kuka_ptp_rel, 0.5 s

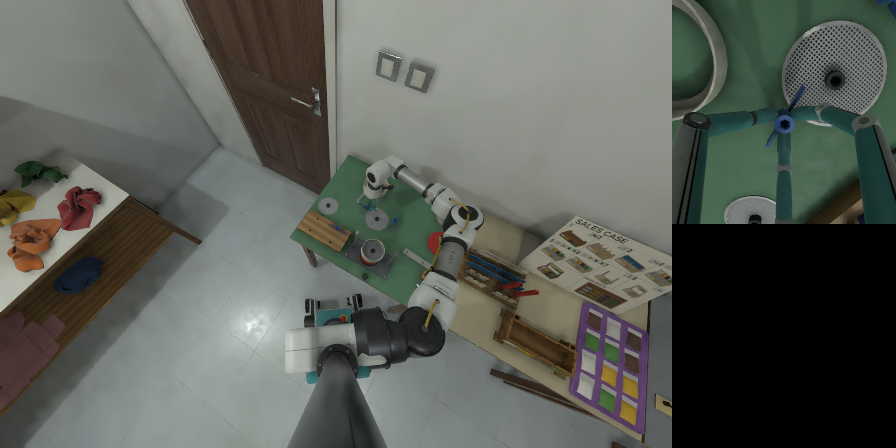R joints 84 43 -95 75 -94 78 62, 614 -227 42, 0 0 -100, -88 48 0, 17, tips 0 -14 199, 13 7 199, -14 8 199. Torso joints 318. Base. Camera 90 -14 1079, 39 -3 -92, -9 -100 0

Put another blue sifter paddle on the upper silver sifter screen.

PTP_REL {A1 6.31, A2 8.23, A3 0.11, A4 19.60, A5 1.65, A6 5.93, A7 -22.56}
GRIP(2.4)
SET_thumb({thumb_x 0.0, thumb_y -1.0, thumb_z 1.4})
SET_index({index_x 0.6, index_y 1.2, index_z 0.3})
SET_middle({middle_x -0.1, middle_y 0.4, middle_z -0.4})
